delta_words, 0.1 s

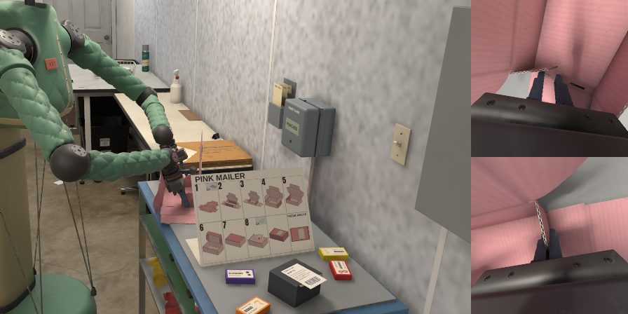R -143 868 1902, 41 91 3, 7 0 -100, 3. L -178 838 2117, 47 88 -10, -88 46 -9, 21. Base. Camera 893, 2 33 95, 100 -6 0

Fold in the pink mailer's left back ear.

R down 7 tipaway 0 close 3 L right 18 down 2 near 28 tipaway 6 ccw 1 tipright 3 close 1 B500500500
